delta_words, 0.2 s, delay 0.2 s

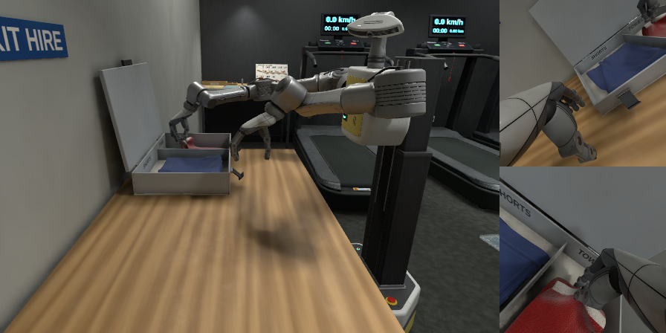R -306 405 1449, 13 99 1, -99 13 -5, 1, tips 17 40 134, 26 55 136, 7 59 137, -11 52 132. L 13 326 1001, 0 100 0, 100 0 5, 81, tips 11 -3 134, 25 -100 135, 6 -100 135, -11 -100 132. Base. Camera 479, 1 34 94, 100 -2 0

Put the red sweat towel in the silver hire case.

R left 7 down 8 away 1 tipleft 1 close 1t504535484i494478490m499485492r500500500 L right 0 close 1t499500500i500500500m501500500r500501500 B500500500
